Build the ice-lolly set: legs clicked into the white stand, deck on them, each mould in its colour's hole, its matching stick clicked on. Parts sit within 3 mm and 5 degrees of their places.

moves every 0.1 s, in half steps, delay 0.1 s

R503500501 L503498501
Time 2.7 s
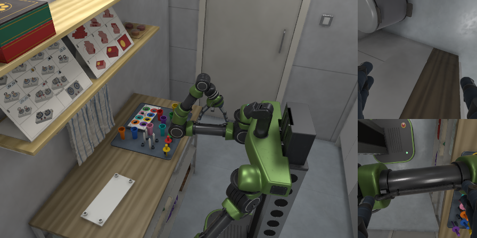C540 R548757563500600500402500518126t500425646i512574647m488574647e500780571 L441873353461588472591533477126t500575645i512426647m488426647e519842415

R503498501 L503496501
R503492501e500496500 L503490501e498492501
R504482503e501486502 L501480502e498482501
R504472503e501476502 L501470502e498470501
R504464503e501468502 L501460502e498462501
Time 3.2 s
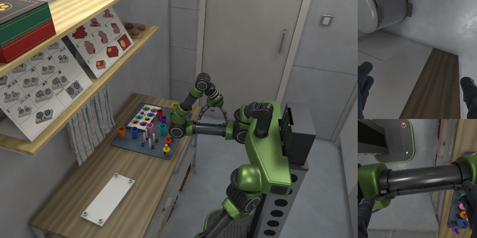C540 R548755563500600500402500518126t500425646i512574647m488574647e500779571 L441872353461588472591533477126t500575645i512426647m488426647e519841415

R503456501e500460500 L503454501e498454501
R503448501e500452500 L503444501e497448499
R503438501e500442500 L502436499e497444499
R504436503e500440500 L503434501e496444497
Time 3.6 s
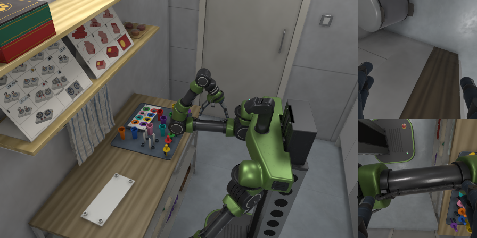C540 R548747563500600500402500518126t500425646i512574647m488574647e500769571 L441863353461588472591533477126t500575645i512426647m488426647e518831415

R504442503e500444500 L501440502e497446499
R504448503e500450500 L501446502e498448501
R501450502e500454500 L501448502e498448501
R501448502e500452500 L503446501e498446501
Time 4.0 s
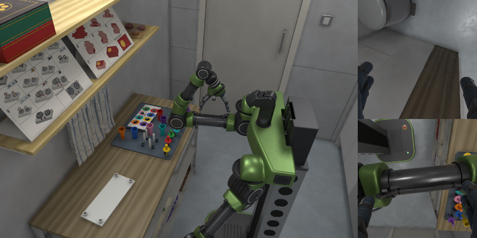C540 R548738563500600500402500518126t500425646i512574647m488574647e500762571 L441854353461588472591533477126t500575645i512426647m488426647e518825415

R503446501e500450500 L503444501e498444501
R504444503e500448500 L503442501e498444501
R504448503e500450500 L501444502e498446501
R504450503e500454500 L501446502e498448501
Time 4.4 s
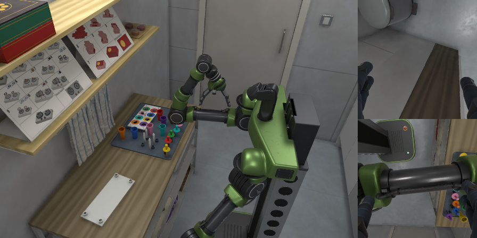C540 R548728563500600500402500518126t500425646i512574647m488574647e500750571 L441844353461588472591533477126t500575645i512426647m488426647e518813415

R503452501e500456500 L501448502e498448501
R503448501e500450500 L503446501e498446501
R503446501e500450500 L503446501e498446501
R504448503e500452500 L503446501e498446501
